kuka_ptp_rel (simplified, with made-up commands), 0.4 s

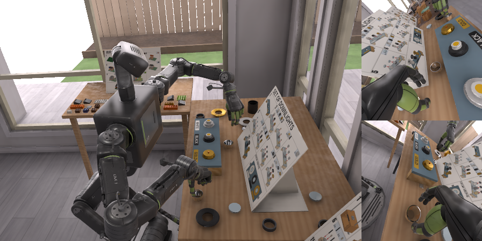R joints 79 62 -90 134 84 -51 -7, 317 -115 881, -1 -1 -100, 22 98 -1, 54, tips 15 12 125, 24 81 125, 6 82 126, -10 40 66, -21 39 59. L joints 80 89 -84 108 116 -59 -48, 391 360 911, 0 -1 -100, -51 86 -1, 35, tips 15 -22 124, 24 -72 125, 7 -72 125, -10 -40 66, -22 -39 60. Torso joints 369. Base. Camera 567 -977 1752, -27 81 -52, 96 27 -8

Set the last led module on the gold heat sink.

R: PTP_REL {A1 1.10, A2 0.00, A3 -1.16, A4 -0.02, A5 0.23, A6 0.49, A7 0.03}
R: GRIP(54.8)
L: PTP_REL {A1 6.05, A2 -8.38, A3 -9.43, A4 -22.38, A5 4.29, A6 4.08, A7 -1.74}
L: GRIP(35.0)
